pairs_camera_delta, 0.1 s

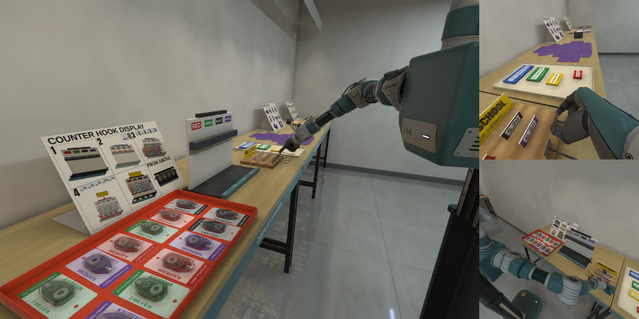R 248 -54 1397, -62 63 47, 42 -24 87, 8, tips 15 31 124, 15 64 125, 6 44 64, -9 41 57, -21 40 52. Base. Camera 400, 2 -96 -28

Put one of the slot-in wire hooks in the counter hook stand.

position x=-2 y=-28 z=-14 rotation rx=+0.8 ry=+0.1 rz=-1.3 grip=-8 thumb thumb_x=+2 thumb_y=+18 thumb_z=-6 index index_x=+3 index_y=-18 index_z=-6 middle middle_x=+0 middle_y=+1 middle_z=-1 ring ring_x=-1 ring_y=+1 ring_z=-1 little little_x=+0 little_y=+0 little_z=+0 | base forward=+0 left=+0 turn_left=+0.0
